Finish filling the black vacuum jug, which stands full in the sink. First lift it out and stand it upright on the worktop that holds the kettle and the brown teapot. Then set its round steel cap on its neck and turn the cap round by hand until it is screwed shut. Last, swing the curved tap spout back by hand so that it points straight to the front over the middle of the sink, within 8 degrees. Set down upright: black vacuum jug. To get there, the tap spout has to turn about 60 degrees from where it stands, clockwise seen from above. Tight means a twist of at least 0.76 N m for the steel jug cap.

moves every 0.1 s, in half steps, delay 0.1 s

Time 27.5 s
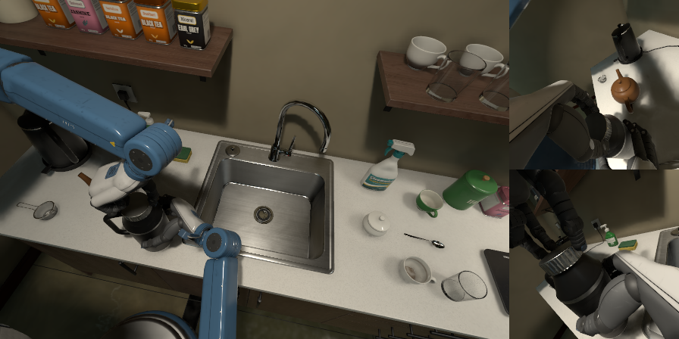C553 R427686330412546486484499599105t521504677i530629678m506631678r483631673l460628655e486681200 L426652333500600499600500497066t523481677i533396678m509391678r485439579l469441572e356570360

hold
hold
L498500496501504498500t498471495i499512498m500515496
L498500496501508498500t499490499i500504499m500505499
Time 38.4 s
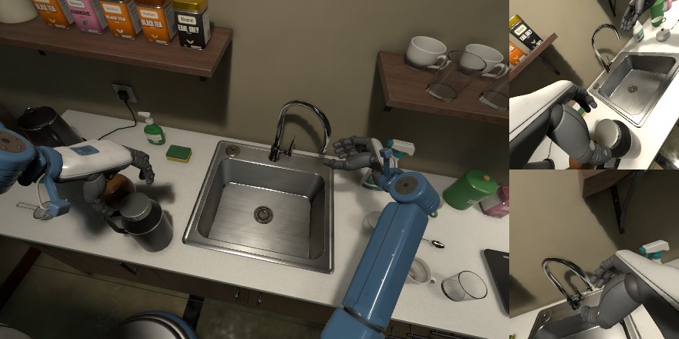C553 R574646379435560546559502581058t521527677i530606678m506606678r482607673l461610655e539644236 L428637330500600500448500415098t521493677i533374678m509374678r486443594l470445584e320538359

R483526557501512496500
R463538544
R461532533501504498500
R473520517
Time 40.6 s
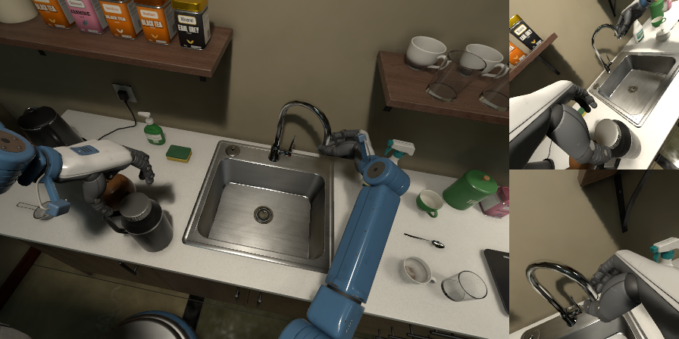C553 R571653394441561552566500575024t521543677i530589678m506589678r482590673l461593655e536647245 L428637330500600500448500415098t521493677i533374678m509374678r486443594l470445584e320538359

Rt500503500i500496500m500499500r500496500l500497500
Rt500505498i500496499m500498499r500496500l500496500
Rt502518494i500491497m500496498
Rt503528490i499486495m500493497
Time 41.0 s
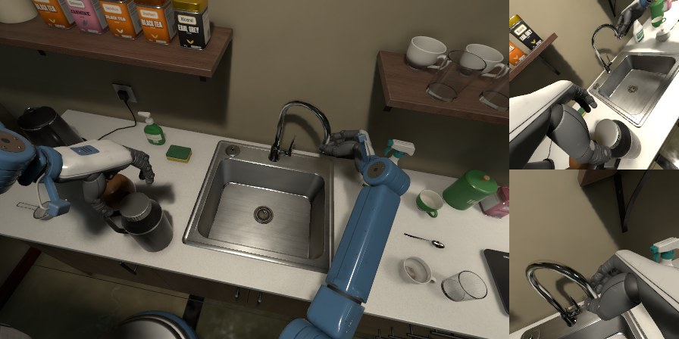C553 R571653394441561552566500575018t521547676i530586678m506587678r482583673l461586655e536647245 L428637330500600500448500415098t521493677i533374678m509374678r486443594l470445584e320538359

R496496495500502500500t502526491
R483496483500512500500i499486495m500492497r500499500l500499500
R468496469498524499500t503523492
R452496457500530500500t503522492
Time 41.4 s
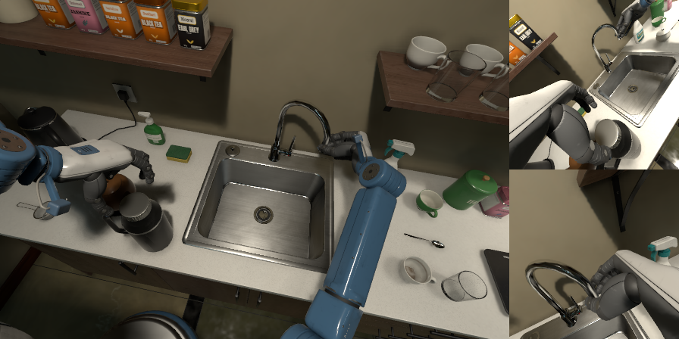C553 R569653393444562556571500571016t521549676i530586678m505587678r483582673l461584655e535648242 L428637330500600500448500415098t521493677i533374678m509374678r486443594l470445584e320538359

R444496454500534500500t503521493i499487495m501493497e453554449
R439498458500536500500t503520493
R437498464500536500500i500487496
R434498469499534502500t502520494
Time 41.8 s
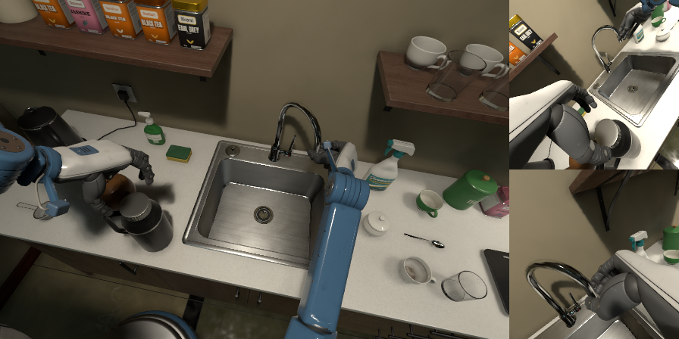C553 R559653385462562568587499549016t521549676i529586678m506587678r483581673l461584655e526659230 L428637330500600500448500415098t521493677i533374678m509374678r486443594l470445584e320538359

R432498475499534502500t502520493
R430498481500534500500
R427498484500534500500
R424498489499534502500t502518494e406546543
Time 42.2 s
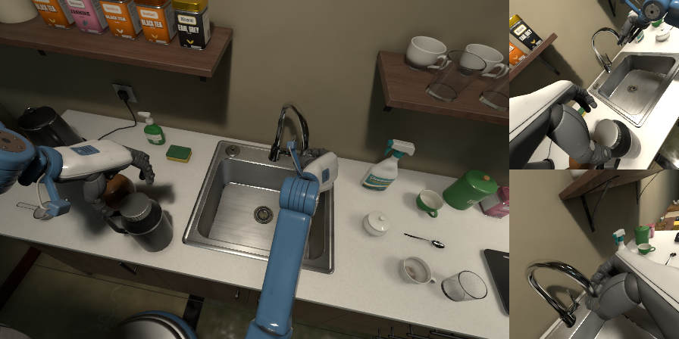C553 R548653379481561577597499524016t522549676i531586678m506587678r483581673l461584655e507673230 L428637330500600500448500415098t521493677i533374678m509374678r486443594l470445584e320538360

R423498493499536502500e408540551
R426498500500536500500 L498498499
R426498506498534499500e410524563 L498498499
R431498509499530502500e441510553
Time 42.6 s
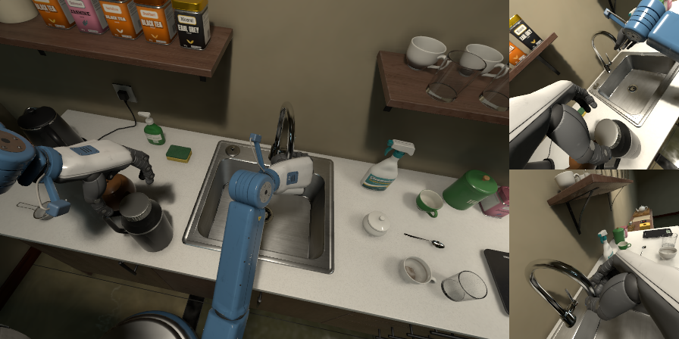C553 R535653377503561579600500497016t522549676i531586678m506587678r483581673l461584655e487682238 L428637330500600500448500415098t521493677i533374678m509374678r486443594l470445584e321538359

R443496510499524502500e476498542
R467496508500514500500e498496526
hold
hold
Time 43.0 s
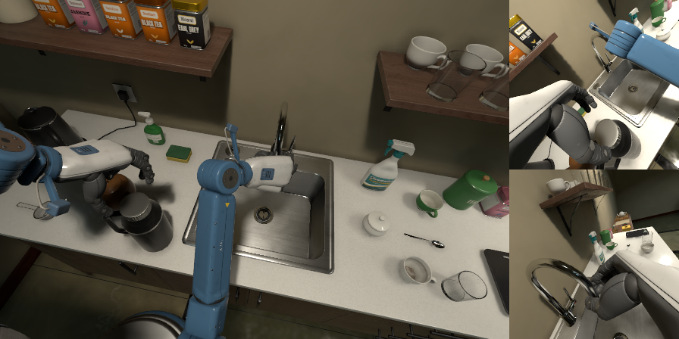C553 R527653378515561577598500481015t521549676i531586678m506587677r483581673l461584655e478683245 L428637330500600500448500415098t521493677i533374678m509374678r486443594l470445584e321538359

hold
R496496502t502514496i499491497m500495498 L486494509505490494500
R494494501t501505499i500497499m500498500 L475490524507482488500
R493492500t500499500i500501500m500501500 L465486534510476483500
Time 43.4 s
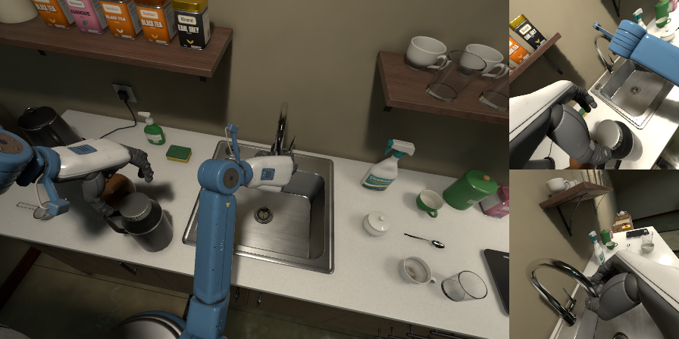C553 R527653378514561578598500482016t521549676i530586678m505587677r483581673l461584655e479683245 L427636332503600502452503413098t521493677i533374678m509374678r486443594l470445584e320538359

R492490497r500501500l500501500 L463484537511472481500
R495488494r500502500l500502500 L464484536513470482500
R496486485t500499500i500501500m500501500r500502500l500502500 L467486535513472482500
R494474468t500497500i500502500m500503500r500504500l500504500 L467486535513472482500
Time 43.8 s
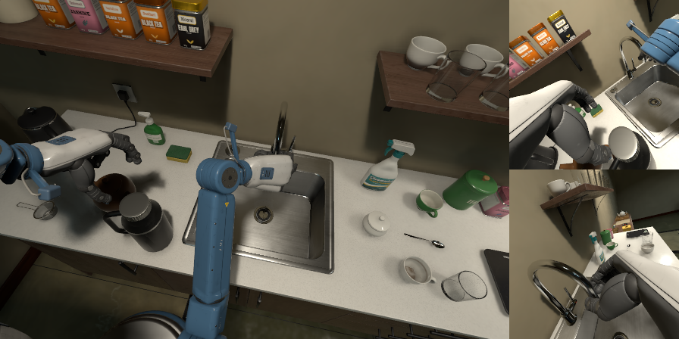C553 R526651377514561578598500482020t521547676i531588679m505589678r483583673l461585655e479683245 L420633341515598512471516406098t521493677i533374678m509374678r486443594l470445584e312541360

R490460453t501492500i500507499m500507500r500509500l500508500 L466486537513470482500e482512501
R486448438t501489500i499510499m500509500r500512500l501511500e509498487 L464486536513470482500
R485444432t500488501i499511500m500510500r500512500l501513500e512498487 L466486537513470482500
R486450438t500489500i500510500m500511500r500513500l500514500e511498491 L466488537512470484500
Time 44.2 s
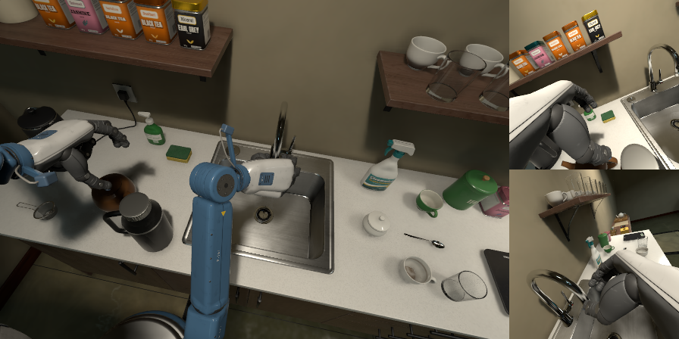C553 R524643367514561578598500482038t521537676i530597678m505597678r483594673l461596655e479684242 L414630349525594524494526404098t521493677i533374678m509374678r486443594l470445585e308543360

R490460453t500489500i500510500m500511500r500513500l500514500e508498499 L468488536512472484500e502500501
R494476474t500491500i500508500m500509500r500511500l500511500 L472490532513474485500e515476496
R497490490m500504500 L477490525511478488500e519464494
L488492513506488495500e514476495
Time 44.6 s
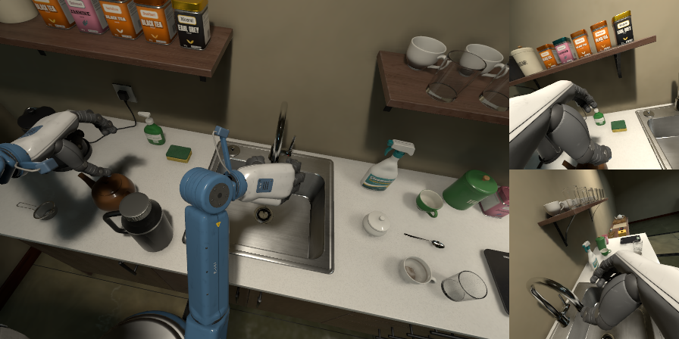C553 R523636358514561578598500482063t521525676i530609678m505610678r482609673l461613655e481684239 L408628357531588537516534407098t521493677i533374678m509374678r486443594l470445585e307543360

Ri500501500 L495496504e507490498
Le506498499
L497498498
hold
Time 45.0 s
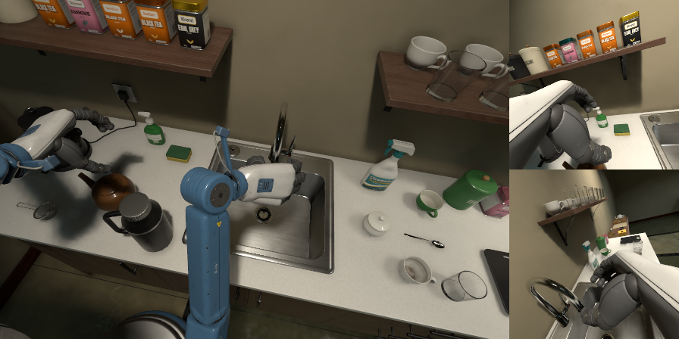C553 R523637358514561578598500482066t521523676i530610678m505610678r482610673l461613655e481684240 L408627359530587540520535408098t521493677i533374678m509374678r486443594l470445585e309540359

hold
hold
hold
hold
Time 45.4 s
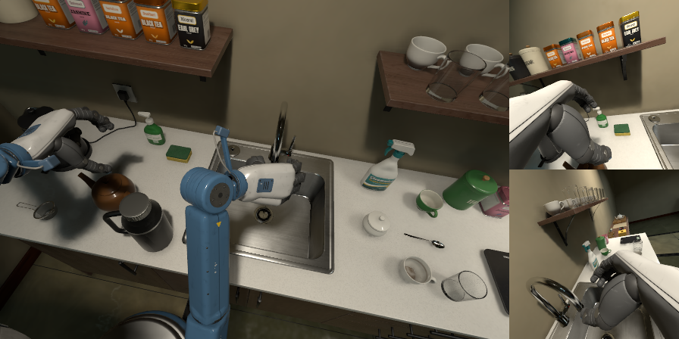C553 R523637358514561578598500482066t521523676i530610678m505610678r482610673l461613655e481684240 L408627359530587540520535408098t521493677i533374678m509374678r486443594l470445585e309540359

hold
hold
hold
hold
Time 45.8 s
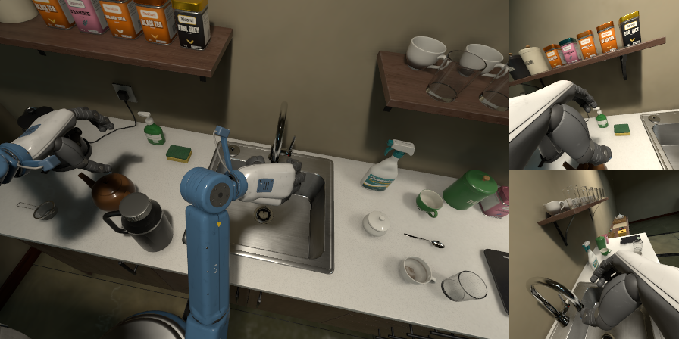C553 R523637358514561578598500482066t521523676i530610678m505610678r482610673l461613655e481684240 L408627359530587540520535408098t521493677i533374678m509374678r486443594l470445585e309540359

done
